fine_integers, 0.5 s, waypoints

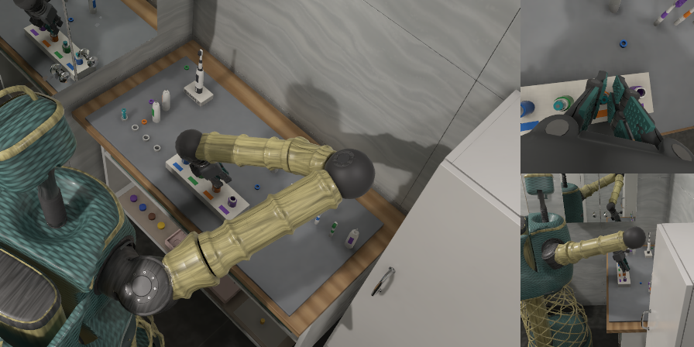R 559 -147 100, 34 -29 -90, -63 -78 1, 12. Base. Camera -406 -568 1688, 54 17 -82, 47 -88 13
55870,-14730,10042,27442,-9631,6347,1249,0,0,0

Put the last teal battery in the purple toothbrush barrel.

55904,-14704,10047,27441,-9634,6354,3368,8,0,4
